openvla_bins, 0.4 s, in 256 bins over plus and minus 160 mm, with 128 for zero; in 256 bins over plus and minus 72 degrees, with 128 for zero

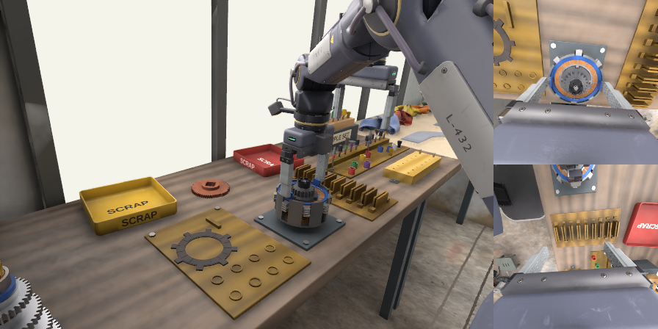R 266 -108 744, -4 93 37, -69 -29 66, 110. L 121 38 672, -4 93 37, 72 -23 66, 110. Base. Camera 377, 4 -93 -37

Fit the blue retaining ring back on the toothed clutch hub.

128 128 128 128 128 128 255 128 123 126 128 128 128 255 128 128 128
